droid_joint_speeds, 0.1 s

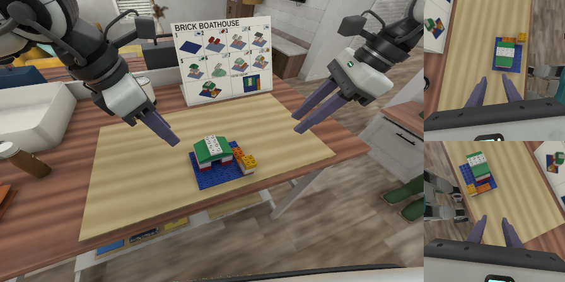R joints 85 66 -63 107 -74 94 -29, 443 -262 130, 11 35 -93, 95 -30 0, 44. L joints 100 42 -78 117 -80 83 15, 417 76 138, 17 -31 -94, -88 -48 0, 44. Torso joints 366. Base. Camera 148 -6 404, 66 -5 -75, -8 -100 0

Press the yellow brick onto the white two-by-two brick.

[0.00, 0.00, 0.00, 0.00, 0.00, 0.00, 0.00, 0.65, -0.10, 0.65, 0.10, 0.04, 0.05, 0.08, -0.35, 0.65, 0.000, 0.000, 0.000, 0.00]
